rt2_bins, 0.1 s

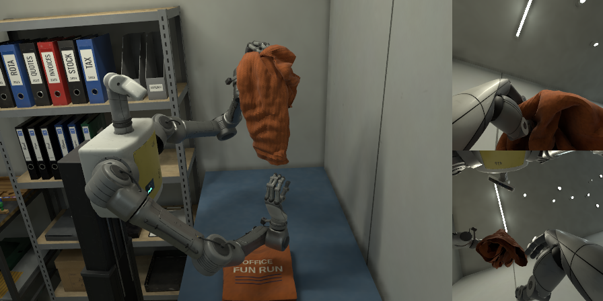R 588 97 418, 37 55 75, -41 -63 66, 66, tips 12 9 134, 25 92 135, 6 92 135, -11 93 131. L 533 203 861, 58 -81 4, 1 -4 -100, 5, tips 16 -33 135, 25 -54 136, 8 -54 137, -12 -52 132. Base. Camera 606 -1126 1077, -16 90 -40, 99 14 -7

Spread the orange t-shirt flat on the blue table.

0 128 128 132 130 126 132 59 128 126 128 128 130 128 128 130 128 128 130 128 128 128 128 128 128 128 254 128 128 128 128 128 128 128 128 128 128 128 128 128 128 128
